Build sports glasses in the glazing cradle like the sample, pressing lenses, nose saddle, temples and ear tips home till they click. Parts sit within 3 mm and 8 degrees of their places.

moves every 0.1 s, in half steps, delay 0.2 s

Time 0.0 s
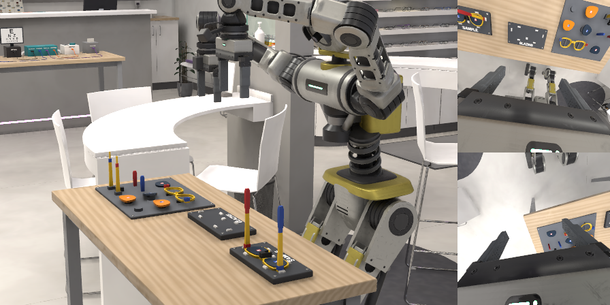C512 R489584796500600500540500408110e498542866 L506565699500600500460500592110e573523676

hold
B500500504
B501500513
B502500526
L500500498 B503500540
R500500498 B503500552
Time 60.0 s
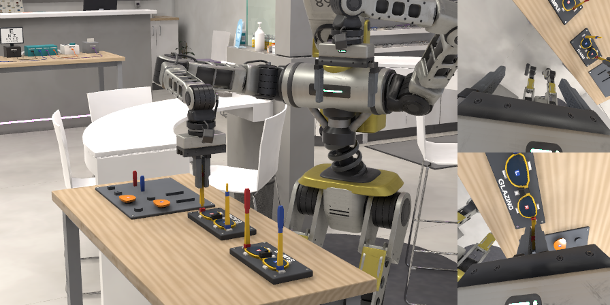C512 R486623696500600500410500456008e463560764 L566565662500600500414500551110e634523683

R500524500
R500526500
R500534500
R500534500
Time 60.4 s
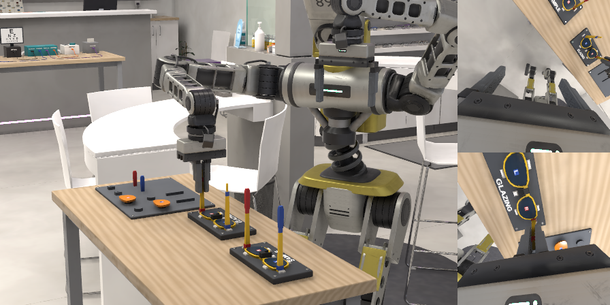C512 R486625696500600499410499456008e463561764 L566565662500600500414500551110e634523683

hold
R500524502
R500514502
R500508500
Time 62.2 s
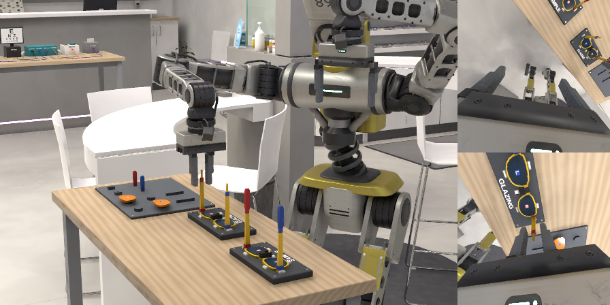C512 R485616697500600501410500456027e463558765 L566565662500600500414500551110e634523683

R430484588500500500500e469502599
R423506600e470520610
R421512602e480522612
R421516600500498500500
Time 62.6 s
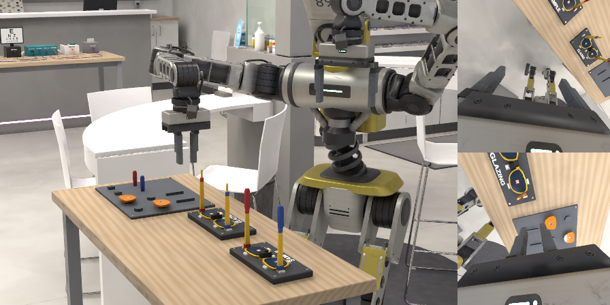C512 R472610714500600500410500456027e457557784 L566565662500600500414500551110e634523683

R423520598
R423524598500500500500
R426530595
R439534579
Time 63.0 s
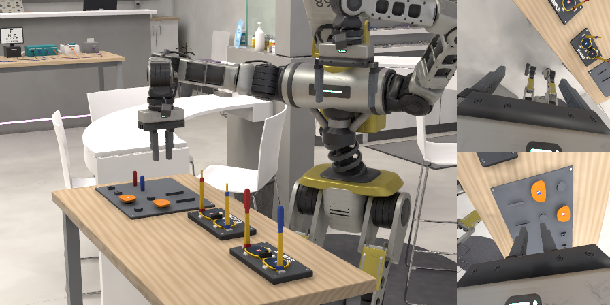C512 R455614735500600499411500455027e457563807 L566565662500600500414500551110e634523683

R452536560
R467536539
R481534524
R491526512
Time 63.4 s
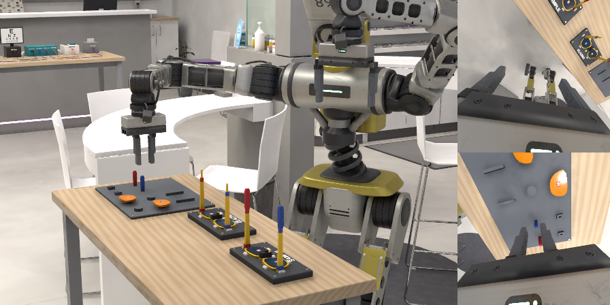C512 R444622749500600499411500455027e459569820 L566565662500600500414500551110e634523683

R497520503
R500512500
hold
hold
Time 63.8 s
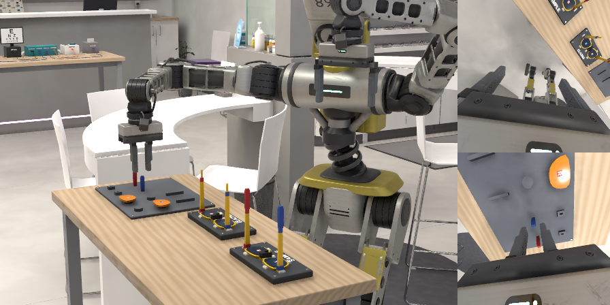C512 R443626750500600500411500455027e460570821 L566565662500600500414500551110e634523683

hold
R502518499
R502536499
R502542499
R500536500
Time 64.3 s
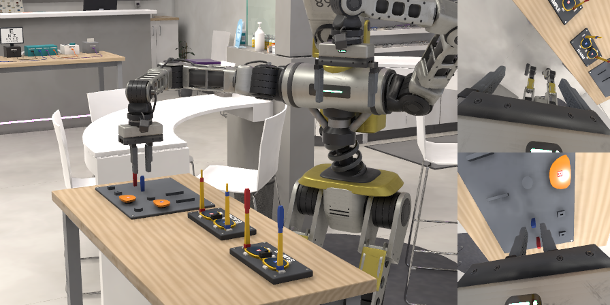C512 R444629750500600500411500455027e460570821 L566565662500600500414500551110e634523683

R500524500
R500516500
R500508500
R500504500
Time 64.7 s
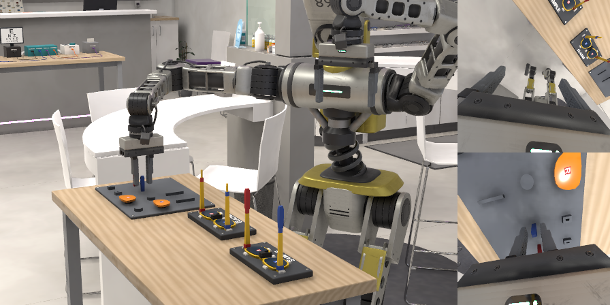C512 R444636750500600500411500455027e459571820 L566565662500600500414500551110e634523683

hold
hold
hold
R500500500500500500474
hold
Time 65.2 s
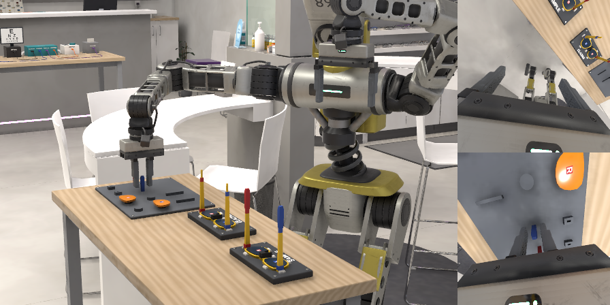C512 R444636750500600500411500455027e459571820 L566565662500600500414500551110e634523683

hold
hold
hold
hold
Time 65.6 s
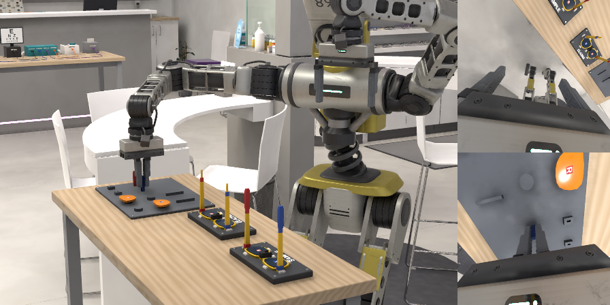C512 R444636750500600500411500455009e459571820 L566565662500600500414500551110e634523683

R500478500
R502450499
R510416484
R523400467e493474471
R541410436e486462443
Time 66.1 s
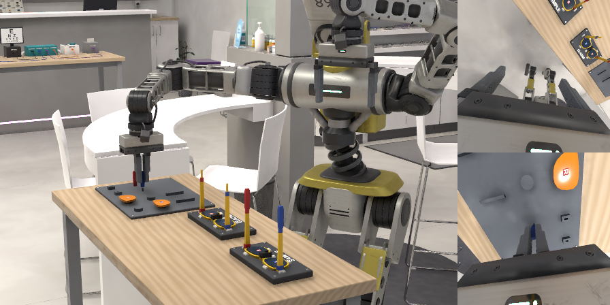C512 R444629750500600499411500455009e459570820 L566565662500600500414500551110e634523683

R557432413e484458417
R569452400e488458402
R572464395
R573472391
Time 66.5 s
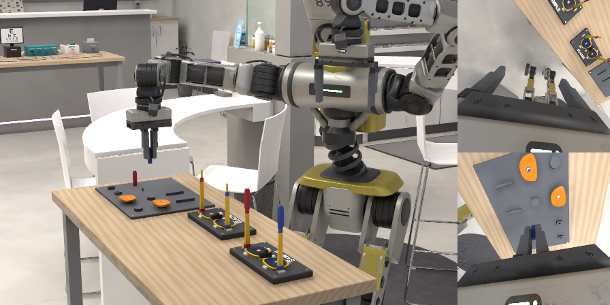C512 R456610732500600500411500455009e456561804 L566565662500600500414500551110e634523683

R573476391
R573480391
R573484391
R575488391e546476386
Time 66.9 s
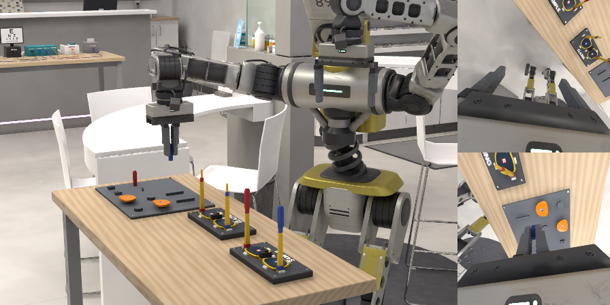C512 R470605711500600500411500455009e459555779 L566565662500600500414500551110e634523683

R576488389
R574488389
R573494393
R563498407
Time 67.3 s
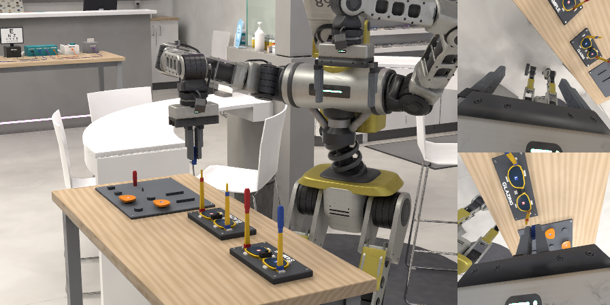C512 R488602685500600500411500455009e471551755 L566565662500600500414500551110e634523683

R550500424
R537502445
R526506461500500500500
R514508477
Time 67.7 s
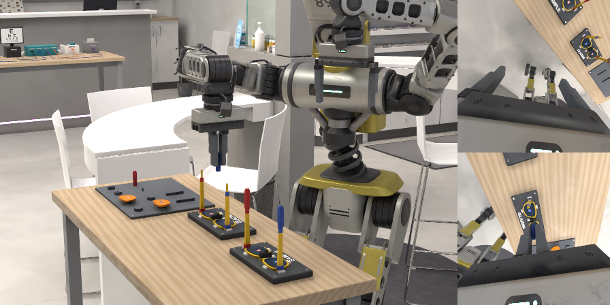C512 R499602669500600500411500455009e485553739 L566565662500600500414500551110e634523683

R505510489
R499510496
hold
R500502500
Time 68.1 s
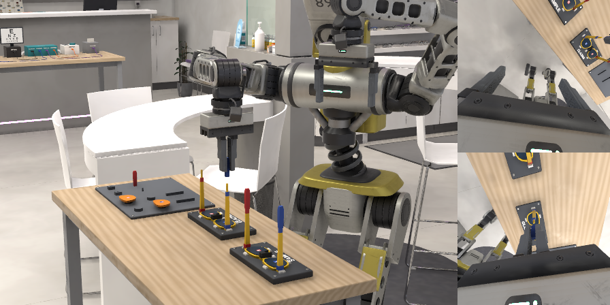C512 R501604665500600500411500455009e489554736 L566565662500600500414500551110e634523683

hold
hold
R500508500
R501518502498500500500
R500522502
